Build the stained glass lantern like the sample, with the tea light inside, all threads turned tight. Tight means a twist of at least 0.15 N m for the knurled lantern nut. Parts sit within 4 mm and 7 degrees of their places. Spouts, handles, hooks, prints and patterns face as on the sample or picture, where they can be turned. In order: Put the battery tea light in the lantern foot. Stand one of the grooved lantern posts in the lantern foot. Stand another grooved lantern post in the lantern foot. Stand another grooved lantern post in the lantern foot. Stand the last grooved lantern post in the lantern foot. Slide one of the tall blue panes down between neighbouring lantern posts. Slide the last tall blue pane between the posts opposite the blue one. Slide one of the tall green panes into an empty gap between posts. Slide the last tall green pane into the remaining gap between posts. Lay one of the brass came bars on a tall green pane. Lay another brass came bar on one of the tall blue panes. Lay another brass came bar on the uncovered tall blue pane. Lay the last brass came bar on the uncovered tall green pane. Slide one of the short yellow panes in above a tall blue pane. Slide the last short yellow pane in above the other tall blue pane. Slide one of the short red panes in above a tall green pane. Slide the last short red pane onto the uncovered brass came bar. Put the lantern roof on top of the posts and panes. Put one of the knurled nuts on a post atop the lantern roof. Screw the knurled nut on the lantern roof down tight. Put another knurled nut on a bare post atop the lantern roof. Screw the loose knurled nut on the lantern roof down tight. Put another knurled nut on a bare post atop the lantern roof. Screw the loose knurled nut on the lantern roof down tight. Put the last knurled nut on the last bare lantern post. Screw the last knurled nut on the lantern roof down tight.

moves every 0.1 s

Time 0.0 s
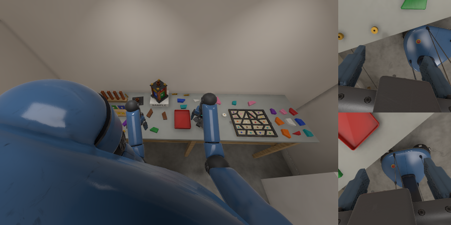C557 R553676344500600500586500448094e553640267 L449691346500600500586500448094e461657270

hold
R505503497
R514508492500500500494
R525515485
R534520481500500500489
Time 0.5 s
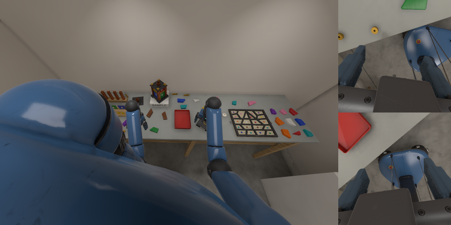C557 R562681340500600500586500448094e556642264 L449691346500600500586500448094e461657270

R539523478
R541523477500500500489
R540524477
R540524478500500500496
R540523478
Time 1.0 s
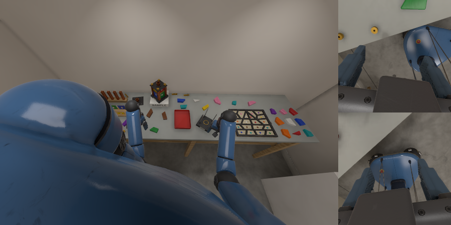C557 R584694327499600500586501449075e563648252 L449691346500600500586500448094e460657270

R540523478500500499496
R540524478
R540524477500500499496
R540524477
R540523478500500500495
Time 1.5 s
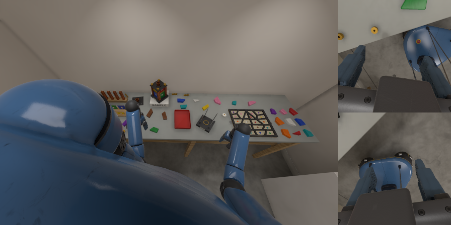C557 R606708315500600500586500449062e568651244 L448691346500600500586500448094e460657270

R540523478
R540523478500500499496
R540523478
R540523478
R534520481
